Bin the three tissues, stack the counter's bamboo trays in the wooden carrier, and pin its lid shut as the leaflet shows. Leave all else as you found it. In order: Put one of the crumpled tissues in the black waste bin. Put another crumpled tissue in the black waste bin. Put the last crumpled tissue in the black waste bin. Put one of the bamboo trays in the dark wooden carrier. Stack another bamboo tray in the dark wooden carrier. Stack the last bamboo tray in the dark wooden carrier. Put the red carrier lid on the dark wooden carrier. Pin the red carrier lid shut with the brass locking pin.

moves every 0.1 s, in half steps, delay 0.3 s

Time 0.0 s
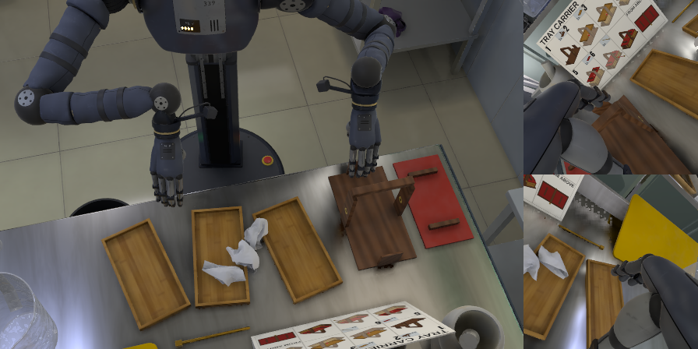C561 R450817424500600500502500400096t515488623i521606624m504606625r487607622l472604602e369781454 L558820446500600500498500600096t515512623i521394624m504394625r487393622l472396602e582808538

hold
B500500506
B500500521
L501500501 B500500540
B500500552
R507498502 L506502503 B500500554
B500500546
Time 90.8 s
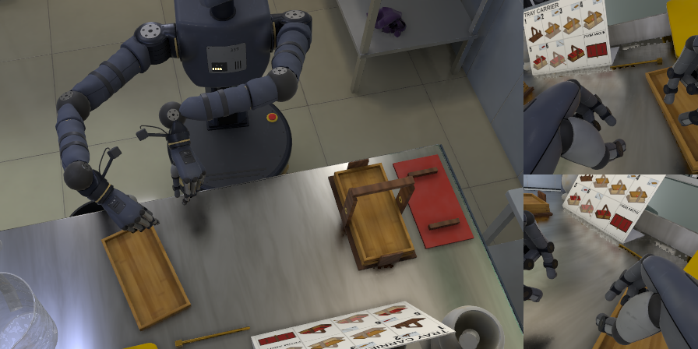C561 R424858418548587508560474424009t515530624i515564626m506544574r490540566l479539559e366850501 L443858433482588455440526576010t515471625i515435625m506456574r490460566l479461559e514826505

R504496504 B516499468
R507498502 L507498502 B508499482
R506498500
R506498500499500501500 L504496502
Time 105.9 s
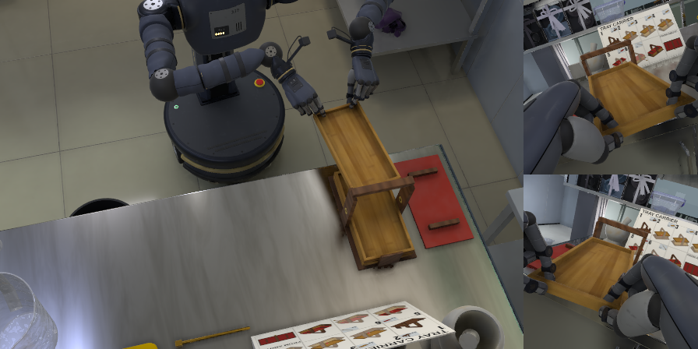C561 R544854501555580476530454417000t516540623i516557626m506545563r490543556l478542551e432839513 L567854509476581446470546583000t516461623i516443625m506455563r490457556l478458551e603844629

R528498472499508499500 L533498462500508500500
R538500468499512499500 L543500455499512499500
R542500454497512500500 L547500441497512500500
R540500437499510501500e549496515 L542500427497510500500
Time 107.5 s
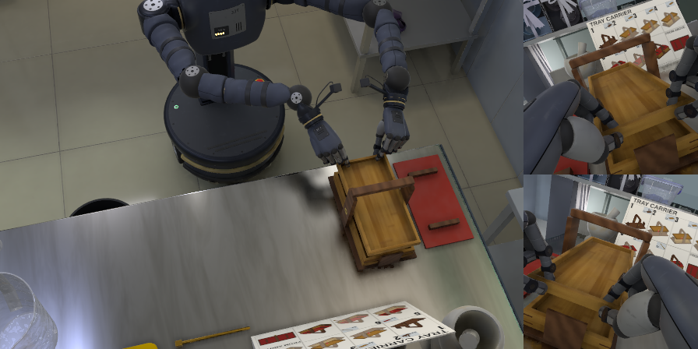C561 R560857462551581471521456413000t516539623i516557625m506545563r490543556l478542551e453842520 L583857468469582451479544587000t516461623i516444625m506455563r490457556l478458551e592845591

R500524506501502499500 L500522506500502500500
R501538504 L501536504503502500500
R500542503503500500500 L501542501
R499530501 L500532500503500500500
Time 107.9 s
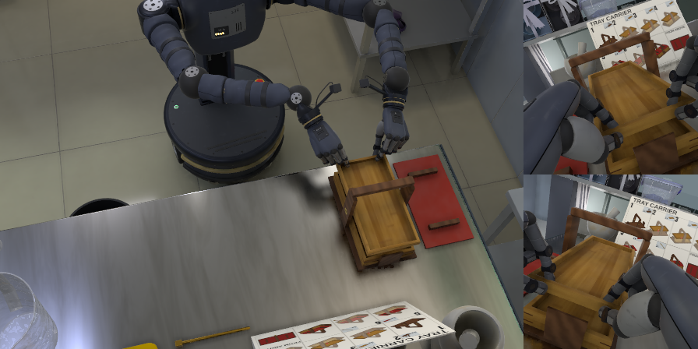C561 R560859463551581471521456413000t516539623i516557625m506545563r490543556l478542551e452843519 L583859468469582451480544587000t516461623i516444625m506455563r490457556l478458551e593845591

R497516500503500500500 L497516500503500500500
R499506501503500500500 L499506501503500500500e499496499
R500504500503500500500 L500506500503500500500e497494497
R500504500501500501500 L500502500503500500500
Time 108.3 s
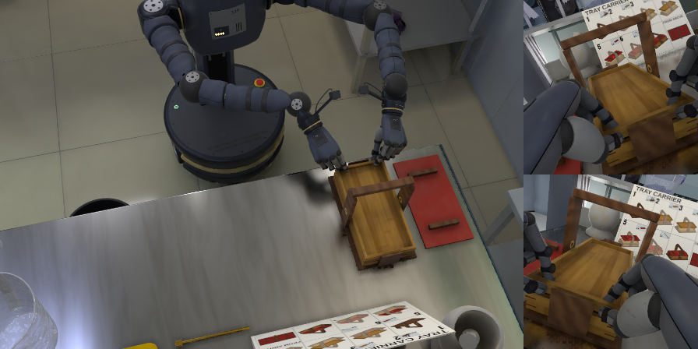C561 R560867463551582473520458411000t516539623i516557625m506545563r490543556l478542551e452847519 L583866468469583454480542589000t516461623i516444625m506455563r490457556l478458551e593849591

R500504500501500501500 L500504500
hold
hold
hold
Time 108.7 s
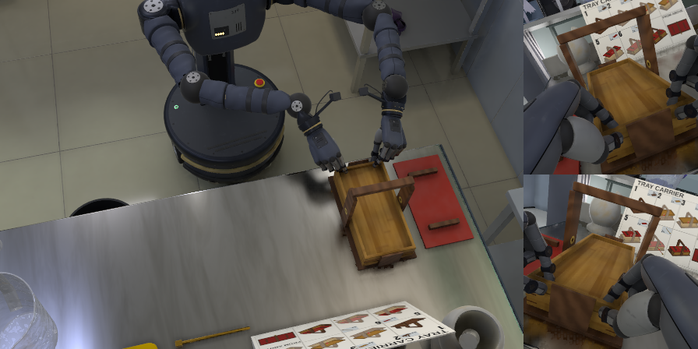C561 R560868463550583475520461410000t516539623i516557625m506545563r490543556l478542551e453848519 L583868468469584456480539590000t516461623i516444625m506455563r490457556l478458551e593848591

R499500501500500500500t499519492i505472486 L499500501501500501500t500480492i505526487
Rt500507498i502490497 Lt500493498i502509497
Rt500499500i500501500 Lt500501500i500499500
Rt500498500i499502500 Lt500502500i500498500
Rt499497500i499503500 Lt500503500i499497500
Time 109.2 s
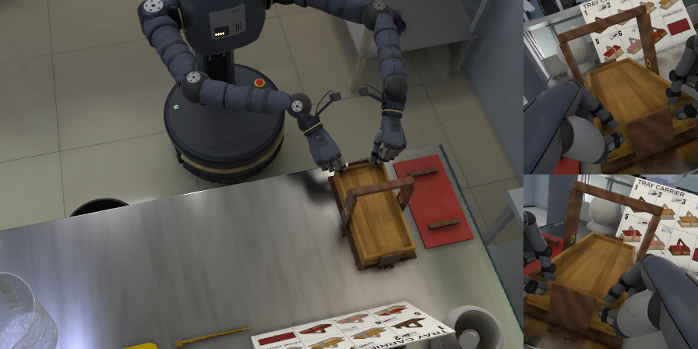C561 R560868463550583475520461410000t516539623i516557625m506545563r490543556l478542551e453848519 L583868469468584456479539590000t516461624i516444625m506455563r490457556l478458551e592848590

Rt500496500i500503499 Lt500504500i499497500
Rt499488500i499510499m500499505r500498504l500498504 Lt500511500i499490499m500501505r500502503l500501504
Ri500508500m500499504l500499503 Lt499510500i499492499m500501504r500504505l500501503
Rt499492500i499505500m500499508r500498507l501498506 Lm500501508r500501505l501502506
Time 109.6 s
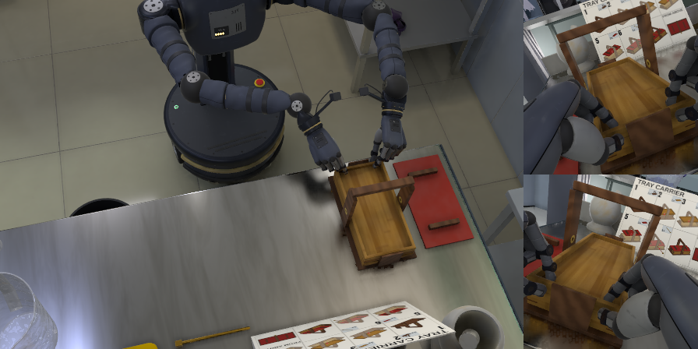C561 R560868463550583475520461410001t516537624i516560626m506545563r490543556l478542551e453848519 L583868469468584456479539590001t516464624i516441626m506455563r490457556l478458551e592848590

Rm500500504r500500504l501500503 Li500498500m500500504r500501503l500501503
Rt500500501m500501504r500500502l500500503 Li500500501m500499504r500500502l500500503
Rm500500502r500500502l500500502 Lm500500502r500500502l500500502
R500496500m500500502r500500502 L500496500m500500502r500500502
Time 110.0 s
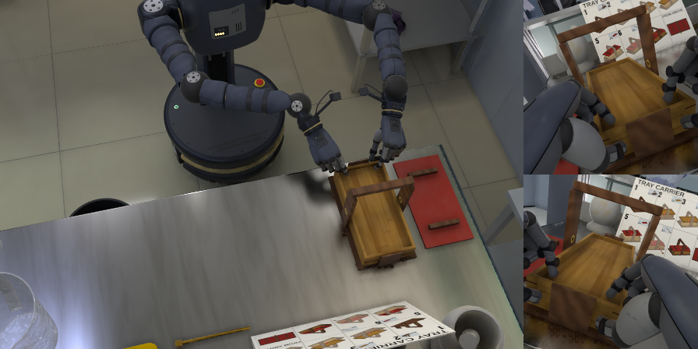C561 R560868463550583475520461410015t515526624i515568625m506544567r490541560l478540555e453848519 L583868469468584456479539590015t515474624i515432625m506456567r490460560l478460555e592848590

R500484500m500500502 L500482500m500500502r500500502
R499470501m500500502r500500502l501500501 L497466503m500500502r500500502l501500501
R497454508504500502500 L497450511507500502500r500500502
R496446517511500503500m500500502e505460509 L495446521517502506500m500500502r500500502
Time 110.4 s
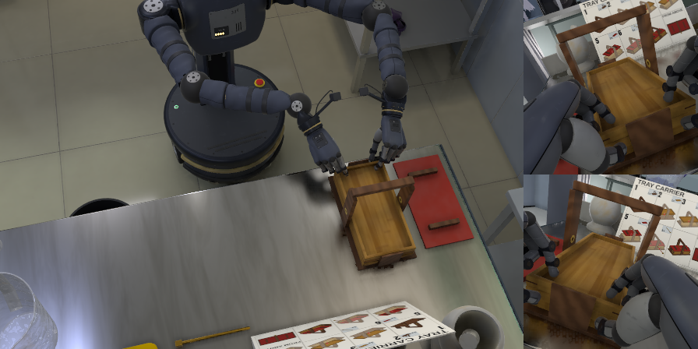C561 R560868463550583475520461410016t515525625i515568625m507544571r490541563l478540558e453848519 L583868469468584456479539590016t515475624i515431626m507456571r490459563l478460558e592848590

R493456534521508508500r500499501l500499501e513452515 L486460529522512515500l500501501
R489474550528518513500e520450522 L477482532524524524500
R490488558525526512500e526454525 L475496529521532529500
R491494552518530511500 L475498520514534530500
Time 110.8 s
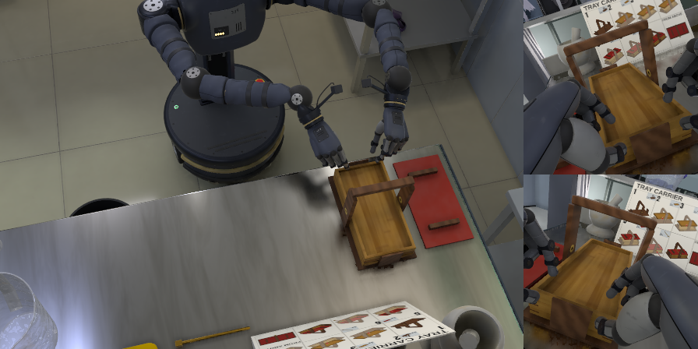C561 R559859465549584479521465409015t515526625i515568625m507544573r490541565l479540559e454843520 L583859471466586461479533592016t515475624i515432626m507456574r490459565l479460559e591843590

R491498541514526509500 L480500513507528523500
R495498527508520506500 L484500509505520514500
R495498513504510504500 L491500505504510507500
hold
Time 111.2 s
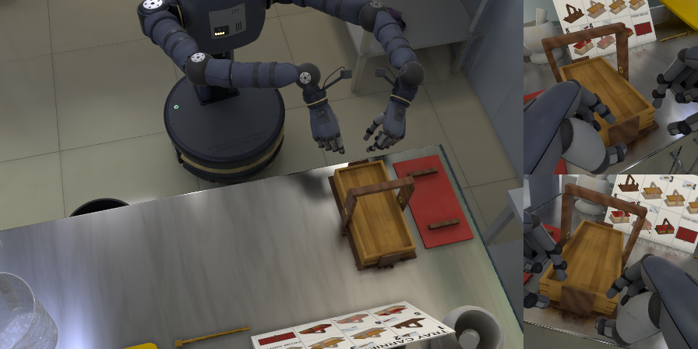C561 R557856476540591486506482402015t515526625i515568625m507544574r490540566l478539560e458833525 L577856478443581483494516598016t515475624i515432626m507456574r490460566l478461560e588844584

hold
R500500500
hold
hold
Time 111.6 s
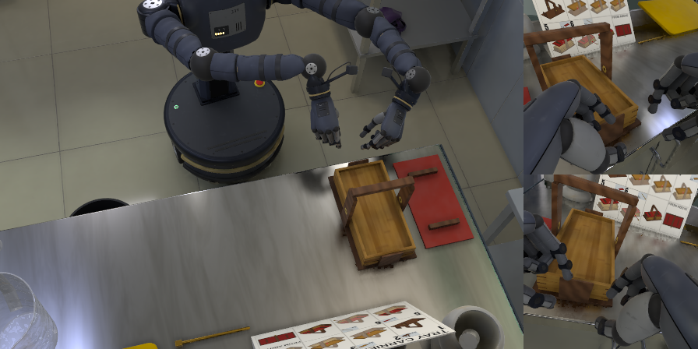C561 R556856480535593486498486401015t515526625i515568625m507544574r490540566l478539560e461832527 L574856479437577491502514599016t515475624i515432626m507456574r490460566l478461560e585844581

B503500502
B514500511
R500502497 B528501524
R505506493 L505506493 B542502541
L511508498 B552503551
B557504555
